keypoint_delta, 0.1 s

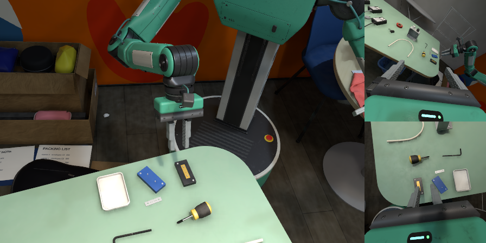R 53 700 526, 7 88 -47, -93 -11 -34, 28. L 475 569 479, -88 38 -30, -44 -37 82, 110. Camera 828, 7 76 65, 100 -9 0

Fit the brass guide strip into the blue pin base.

R517525471508507523499511520 L500500500499500500499499500
